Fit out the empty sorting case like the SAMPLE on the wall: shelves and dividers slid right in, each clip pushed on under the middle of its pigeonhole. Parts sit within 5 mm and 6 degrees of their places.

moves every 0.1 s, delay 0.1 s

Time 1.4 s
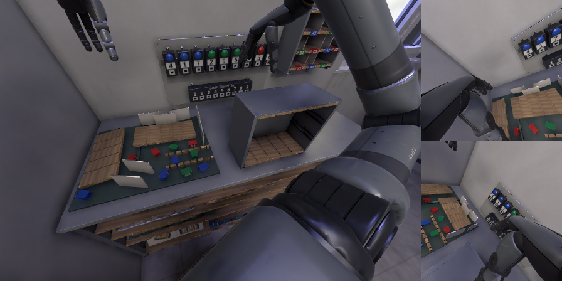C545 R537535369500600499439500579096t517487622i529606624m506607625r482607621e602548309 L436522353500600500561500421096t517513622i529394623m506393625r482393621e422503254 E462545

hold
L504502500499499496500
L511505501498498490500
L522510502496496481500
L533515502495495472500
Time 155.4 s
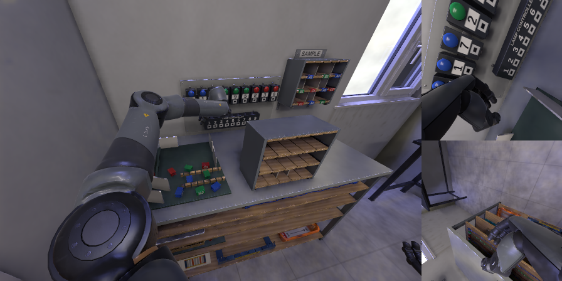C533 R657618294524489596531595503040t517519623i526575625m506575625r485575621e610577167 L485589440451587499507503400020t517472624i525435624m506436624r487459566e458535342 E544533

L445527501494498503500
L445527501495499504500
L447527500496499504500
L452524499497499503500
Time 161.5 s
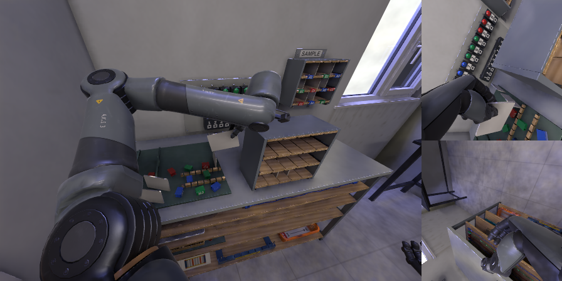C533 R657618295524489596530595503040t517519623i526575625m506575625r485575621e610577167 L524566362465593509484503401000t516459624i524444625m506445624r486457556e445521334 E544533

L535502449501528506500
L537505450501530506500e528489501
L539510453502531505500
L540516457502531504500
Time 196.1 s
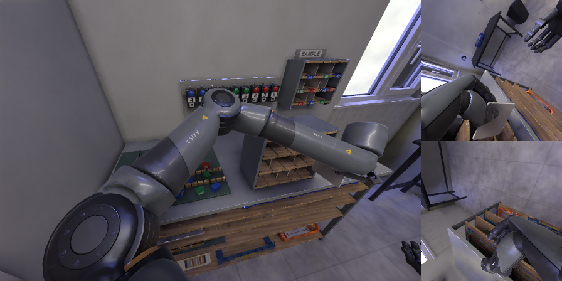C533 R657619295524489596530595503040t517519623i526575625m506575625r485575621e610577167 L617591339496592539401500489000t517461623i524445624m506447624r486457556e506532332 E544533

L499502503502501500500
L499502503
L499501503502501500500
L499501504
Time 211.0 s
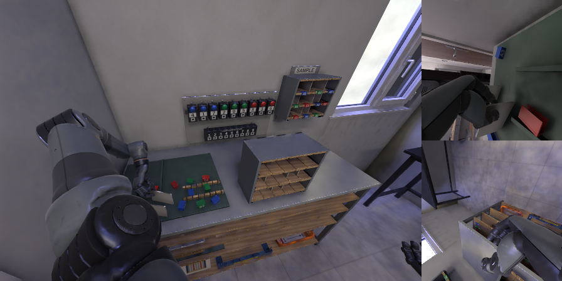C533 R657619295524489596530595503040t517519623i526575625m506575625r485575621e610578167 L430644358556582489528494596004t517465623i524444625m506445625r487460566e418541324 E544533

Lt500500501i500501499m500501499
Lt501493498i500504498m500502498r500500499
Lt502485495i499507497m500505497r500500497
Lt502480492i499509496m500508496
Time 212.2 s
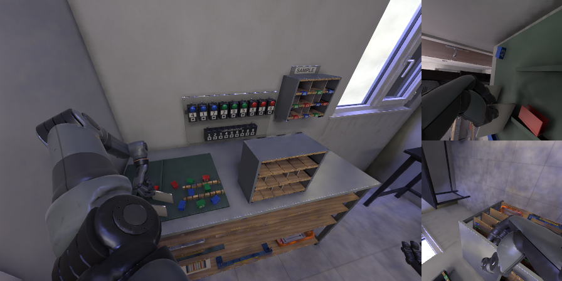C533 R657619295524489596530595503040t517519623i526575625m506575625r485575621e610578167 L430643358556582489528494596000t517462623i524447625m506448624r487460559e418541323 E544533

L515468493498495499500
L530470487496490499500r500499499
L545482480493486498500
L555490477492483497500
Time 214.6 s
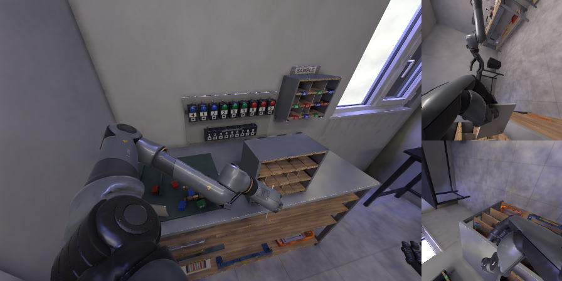C533 R657618295524489596531595503040t517519623i526575625m506575625r485575621e611578167 L559622328537585538416513553000t517462623i524447625m506448624r487458557e438559339 E544533

L552459492500468505500
L551457492501468506500
L545459497501470506500
L530469509501477504500
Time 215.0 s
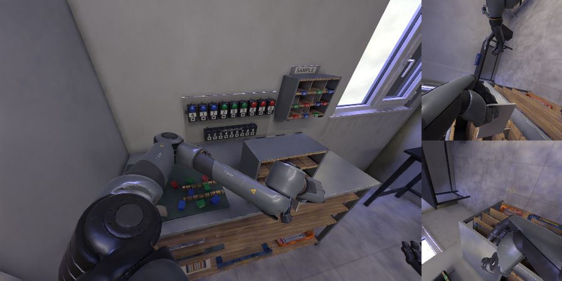C533 R657619295524489596530595503040t517519623i526575625m506575625r485575621e610578167 L580605325508587549400504509000t517462623i524447625m506448624r487458557e471568344 E544533

L515481519501486502500
L504491519501493501500
L499496514
L498500506
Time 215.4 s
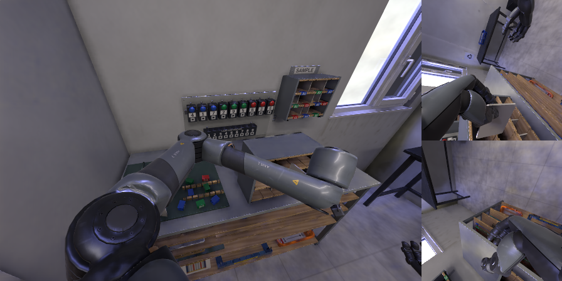C533 R657619295524489596530595503040t517519623i526575625m506575625r485575621e610578167 L588596331492586550401500484000t517462623i524447625m506448624r487458557e486564342 E544533

hold
L501500499
hold
hold
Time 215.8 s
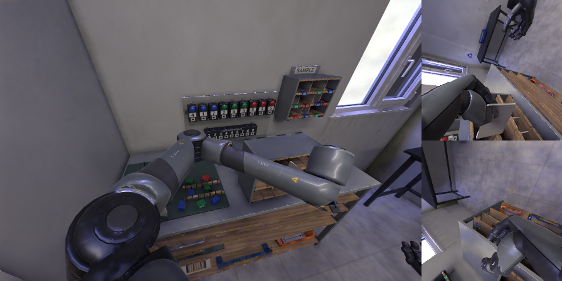C533 R657619295524489596530595503040t517519623i526575625m506575625r485575621e610578167 L588596333492586551401500484000t517462623i524447625m506448624r487458557e486564343 E544533

L499500501
L499500501500501499500
L499499502500502499500
L499499503500502499500
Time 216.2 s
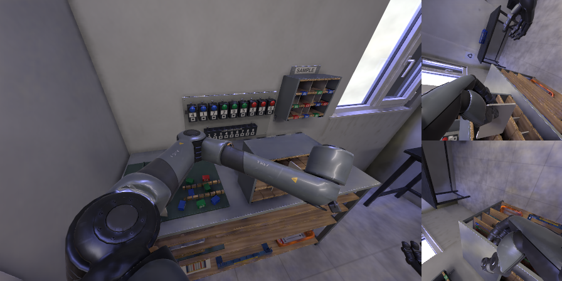C533 R657619295524489596530595503040t517519623i526575625m506575625r485575621e610578167 L588596333493586551401501485000t517462623i524447625m506448624r487458557e485564342 E544533

L499499504500502499500
L498499504
L498500505
L499500505
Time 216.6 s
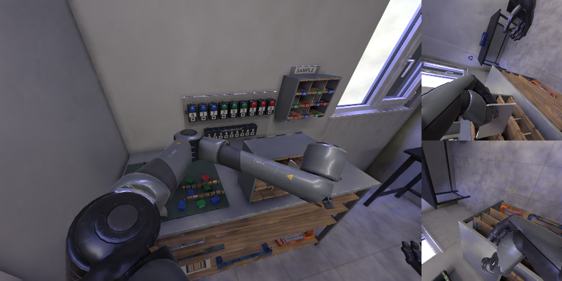C533 R657619295524489596530595503040t517519623i526575625m506575625r485575621e610578167 L588595335495586551401502488000t517462623i524447625m506448624r487458557e483564343 E544533

L499499505
L499498504e497496501
L499498503e498495501
L499498502
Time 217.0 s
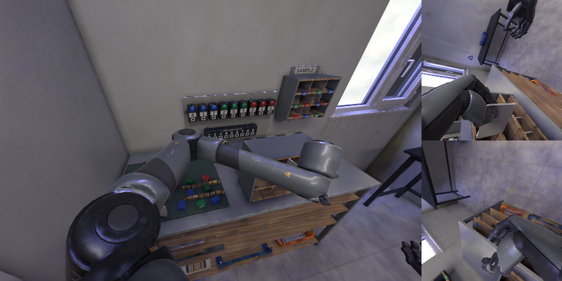C533 R657619295524489596530595503040t517519623i526575625m506575625r485575621e610578167 L587595337495586551401502488000t517462623i524447625m506448624r487458557e481563343 E544533

L499500502
L499501503502500500500
L499503504503500501500
L499504503503500501500m500507497r500499499
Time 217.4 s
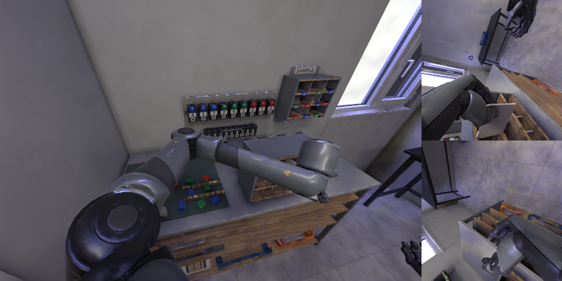C533 R657619295524489596530595503040t517519623i526575625m506575625r485575621e610578167 L587595338495585552401502488000t517462623i524447625m506448624r487458557e481563344 E544533

L499504503504500500500
hold
hold
L500500500
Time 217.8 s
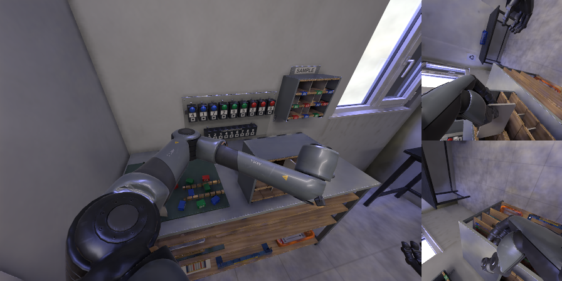C533 R657619295524489596530595503040t517519623i526575625m506575625r485575621e610578167 L587596339495583556401502488000t517462623i524447625m506448625r486457556e481564344 E544533

L500500500500500501500
hold
hold
L499500504
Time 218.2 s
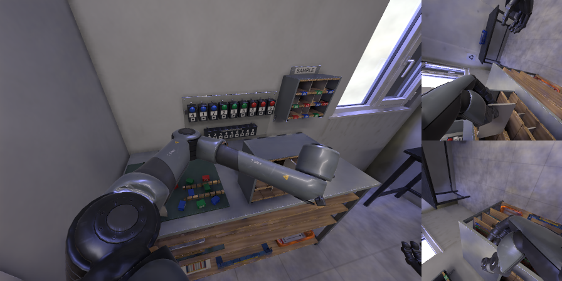C533 R657619295524489596530595503040t517519623i526575625m506575625r485575621e610578167 L587597339494583556401501488000t517462623i524447625m506448625r486457556e481563343 E544533

L498500508
L496500516
L495501522501501500500
L494501526
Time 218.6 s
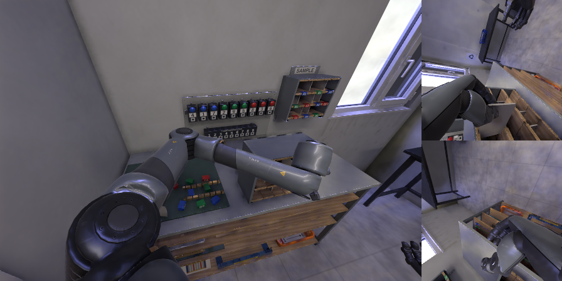C533 R657619295524489596530595503040t517519623i526575625m506575625r485575621e610578167 L585597344494583556401501488000t517462623i524447625m506448625r486457556e479563344 E544533

L494500527501500500500
L495500521
L497501515t502483493i499509496
L499501508t501492498i500504499m500503499
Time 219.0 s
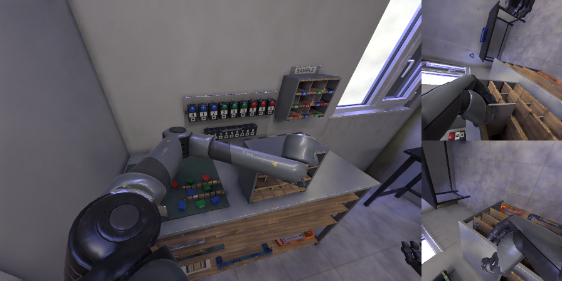C533 R657619295524489596530595503040t517519623i526575625m506575625r485575621e610578167 L583597354494582557401501488000t517462623i524447625m506448625r486457556e474563344 E544533

L499500503t500501500i500499500m500499500
hold
Lt500501500i500498500m500498500
Lt500502500i500498500m500498500
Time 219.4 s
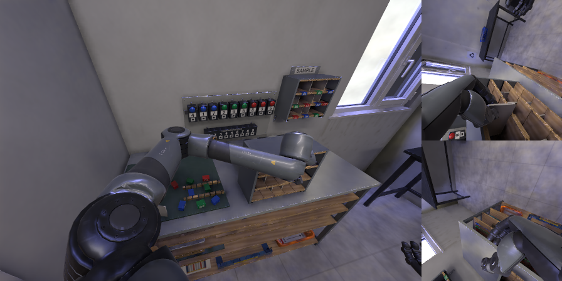C533 R657619295524489596530595503040t517519623i526575625m506575625r485575621e610578167 L583597356494582557401501488002t517465623i524445625m506447625r486457556e473563345 E544533

Lt500504500i500496500m500496500
Lt500506500i501494500m500493500r500502504
Lt500503500r500503506
Lt501500500r500502507
Lt500498500m500498500r500501506
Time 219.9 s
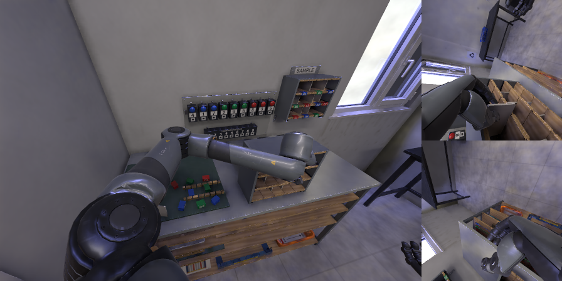C533 R657619295524489596530595503040t517519623i526575625m506575625r485575621e610578167 L583597356494582557401501488013t517469624i525440625m506440625r487459559e473563345 E544533

L501500496t500499500r500500505
L502500490
L504500481502500501500
L505501473506500503500
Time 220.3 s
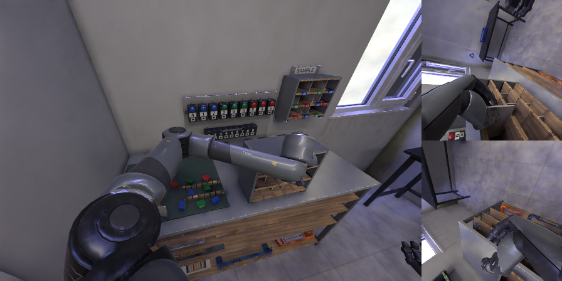C533 R657619295524489596530595503040t517519623i526575625m506575625r485575621e610578167 L583597354494582557401501488013t517468624i525438625m506438625r487460566e474563344 E544533

L503504476514501507500e522499497
L499508487523501511500e525496496
L497511494528501514500e525497495
L496512496530501515500e527500493
